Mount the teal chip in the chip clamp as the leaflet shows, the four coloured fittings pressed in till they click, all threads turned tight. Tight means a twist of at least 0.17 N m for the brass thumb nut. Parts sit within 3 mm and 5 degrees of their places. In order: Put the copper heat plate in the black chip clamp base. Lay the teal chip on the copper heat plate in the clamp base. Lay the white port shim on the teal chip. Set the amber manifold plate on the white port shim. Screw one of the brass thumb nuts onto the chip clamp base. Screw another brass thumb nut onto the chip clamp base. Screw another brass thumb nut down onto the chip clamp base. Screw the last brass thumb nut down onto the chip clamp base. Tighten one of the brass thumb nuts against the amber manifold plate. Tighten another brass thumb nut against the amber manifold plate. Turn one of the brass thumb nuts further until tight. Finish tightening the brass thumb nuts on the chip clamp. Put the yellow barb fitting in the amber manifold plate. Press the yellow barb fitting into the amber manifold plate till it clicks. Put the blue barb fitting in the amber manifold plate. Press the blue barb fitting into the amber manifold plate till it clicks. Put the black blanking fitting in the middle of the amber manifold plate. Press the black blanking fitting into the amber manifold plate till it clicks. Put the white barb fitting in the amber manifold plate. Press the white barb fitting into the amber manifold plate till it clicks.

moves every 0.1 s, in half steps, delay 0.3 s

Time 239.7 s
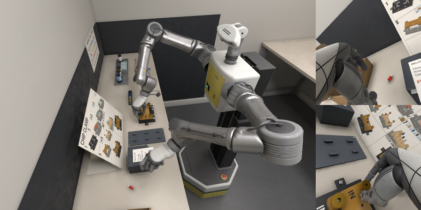C542 R468708452500600500427500432011t515531634i517569636m507547580r489543571e494601536 L489686347471594484583533544034t514484625i516414627m507453580r489457571e586602322

R501498501500596500500t501515495i503485494r500500497
R501498501501608501500t501516495i503484494m500500497r500500497
R504498502501614501500t501517495i502485495m500500497r500500497
R504498502501616501500t501517495m500500497r500500497e498530404
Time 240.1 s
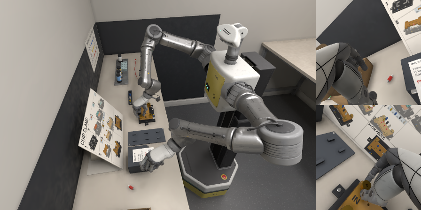C542 R468709452501600500407501462008t516533634i517566635m507547578r489544569e493604531 L489686347471594484583533544034t514484625i516414627m507453580r489457571e586602322

R501498501503616500500t501517495m500500497r500501497
R501498501501616499500t501516495m500500497r500501497
R501498501501616499500t501516495m500500497r500501497
R501498501500616500500t501516495m500500497
